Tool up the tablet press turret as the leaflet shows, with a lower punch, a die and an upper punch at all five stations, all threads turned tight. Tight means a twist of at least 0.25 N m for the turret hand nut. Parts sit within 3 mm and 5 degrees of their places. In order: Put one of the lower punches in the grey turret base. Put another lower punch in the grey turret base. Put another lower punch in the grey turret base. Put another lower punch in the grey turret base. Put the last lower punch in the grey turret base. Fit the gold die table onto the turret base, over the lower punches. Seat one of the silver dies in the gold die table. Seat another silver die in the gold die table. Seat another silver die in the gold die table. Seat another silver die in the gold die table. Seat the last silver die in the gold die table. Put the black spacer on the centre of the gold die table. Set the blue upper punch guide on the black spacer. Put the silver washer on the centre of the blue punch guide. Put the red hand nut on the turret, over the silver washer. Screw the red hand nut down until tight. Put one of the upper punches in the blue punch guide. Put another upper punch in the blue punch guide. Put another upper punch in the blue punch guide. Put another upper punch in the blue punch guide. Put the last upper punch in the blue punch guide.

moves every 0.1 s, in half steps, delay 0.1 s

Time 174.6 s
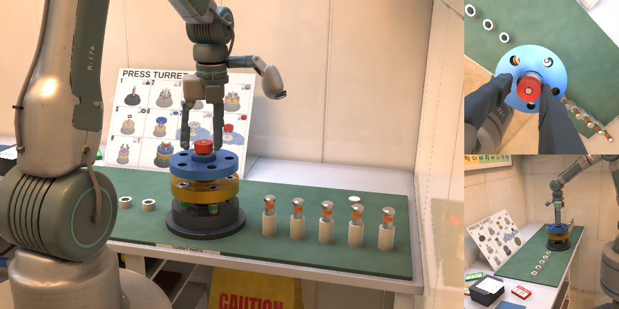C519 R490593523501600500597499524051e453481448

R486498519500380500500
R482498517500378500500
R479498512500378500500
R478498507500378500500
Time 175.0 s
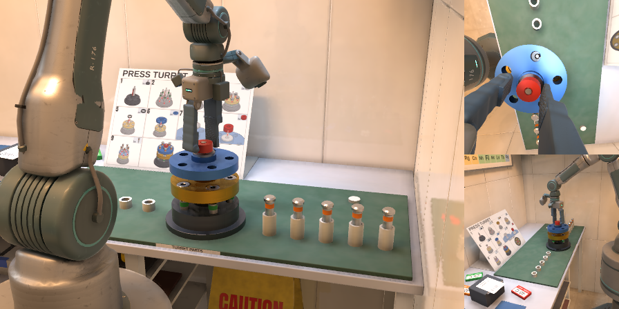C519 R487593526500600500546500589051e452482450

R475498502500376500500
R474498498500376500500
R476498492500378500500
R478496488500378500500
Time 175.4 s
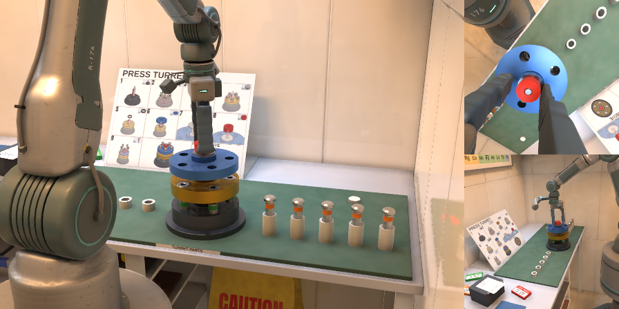C519 R482593527501600500461501592051e451481449

R482496483500378500500
R486498478500378500500
R491498475498378501500
R494498473498378501500
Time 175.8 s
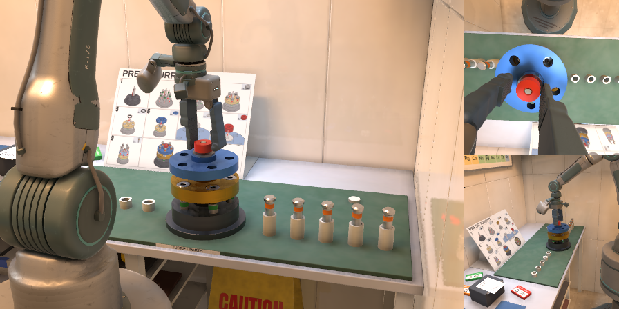C519 R479593523501600500405501531051e449480446

R499498474498378501500
R504498473499378498500
R510498476499376498500
R513498479499376498500
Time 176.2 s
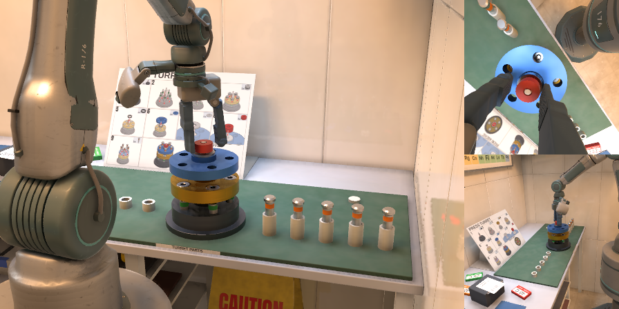C519 R479593518501600501415501447051e448479442

R518498483497378499500
R522498486499378498500
R523498492499378498500
R523498494499376498500
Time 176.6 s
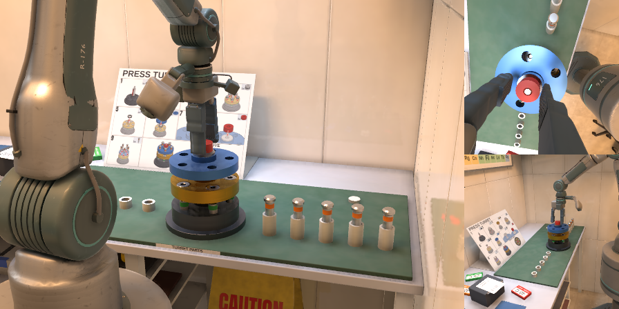C519 R483593516500600501485501401051e449479441

R523496502499376498500
R522498507499384498493
R514498510499412498500
R504498509501448497477
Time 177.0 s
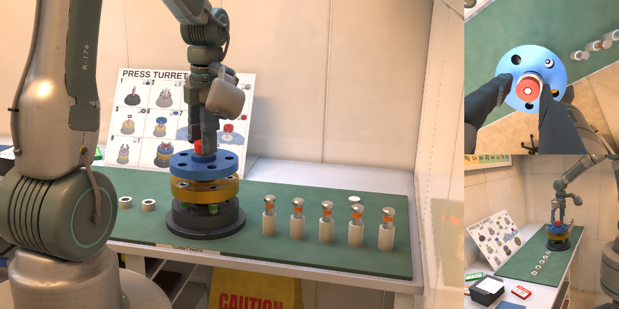C519 R487593517500600500559500419048e451480444

R496496505501486497500
R495496496502516499500
R488498493500558500500
R484498491500594500500
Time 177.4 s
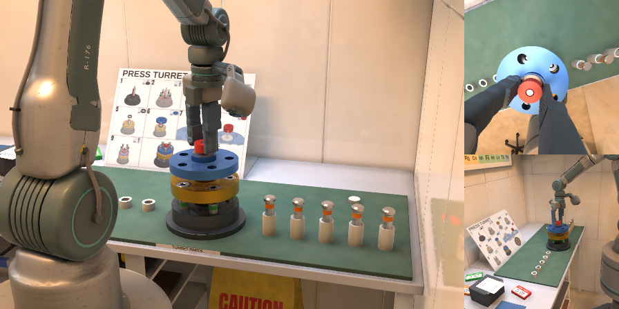C519 R487593518501600500553500415038e451480444

R480498492501614502500
R479498497501616502500
R479498502501616502500
R482498505502616503500
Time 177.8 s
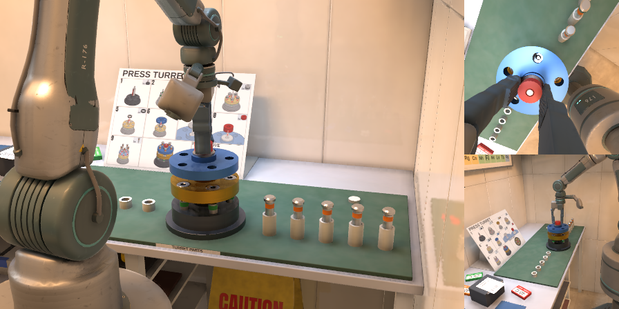C519 R483593517501600499475500403038e449479443

R482498509504614502500
R486498512504614502500
R488498515504616502500
R492498517504616502500
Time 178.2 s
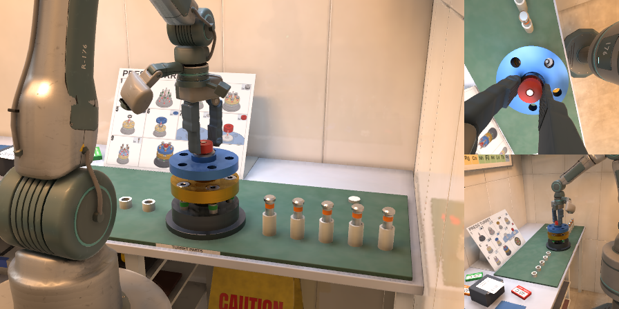C519 R480593519501600499412500452038e449480444

R497498517504616499500
R499496517504616499500
R504496517504616499500
R508496516504616499500
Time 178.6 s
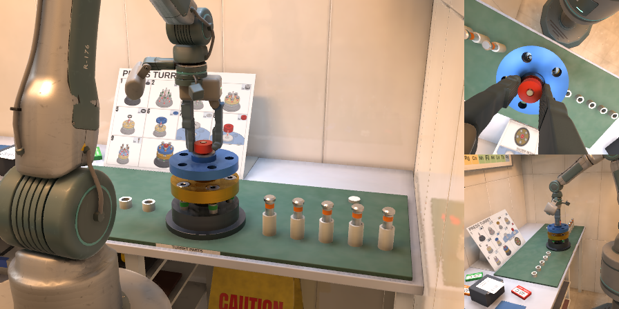C519 R479593523500600499405500531038e449480447

R512496514504614499500
R515496512502614499500
R517496508502616499500
R519496504502616499500
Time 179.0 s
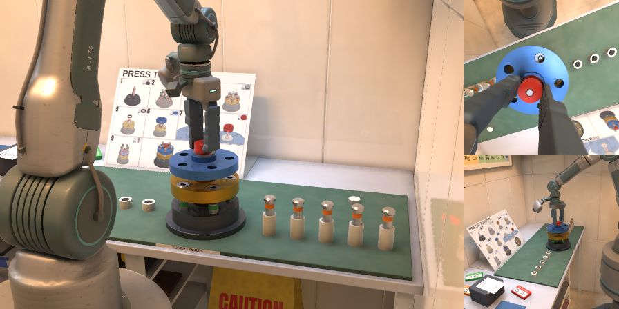C519 R482593526500600499457500590038e451481449

R521496498502616499500
R521496496502616499500
R521496491502616499500
R518496488502616499500
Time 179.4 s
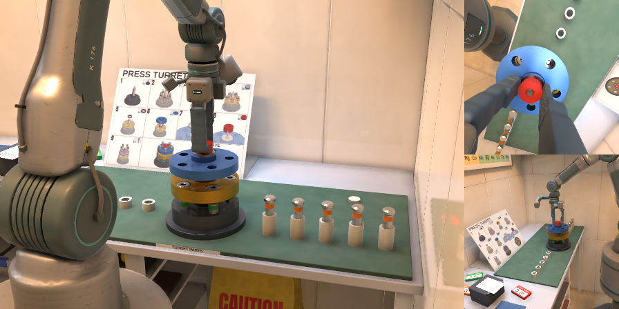C519 R485594526499600500536501593038e452482450

R515496483502616499500
R513496479502616499500
R509496477500616500500
R504496478499608498500
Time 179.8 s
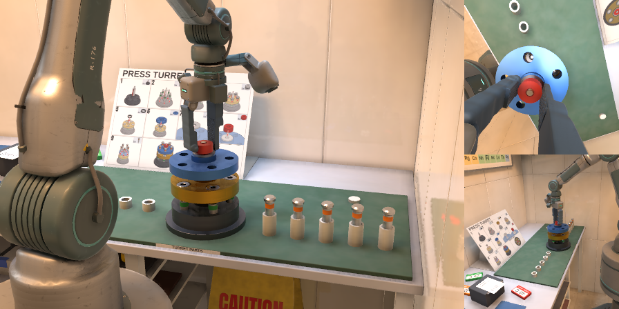C519 R488594524500600501593500537038e453481448

R502496484499570498500
hold
R498496494
hold
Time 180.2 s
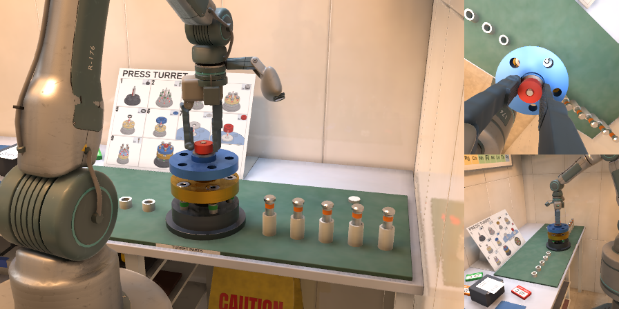C519 R489594522500600501600500507038e452481447

hold
R498496494500506500513
R498496494500508500500
R502496496499496498500
R506496501499472498500
R502498511500432500500
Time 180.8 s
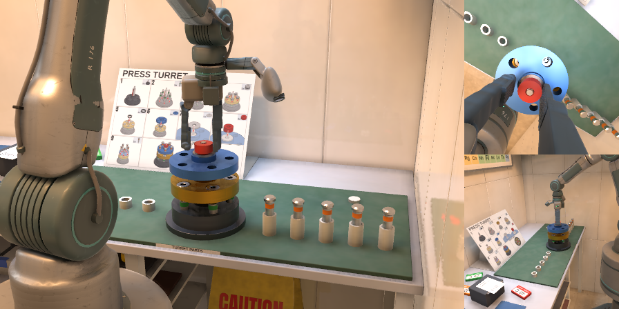C519 R489593522501600500600499507051e453481447

R497498517498398501500
R489498519499380498500
R483498518502376499500
R477498513500376500500
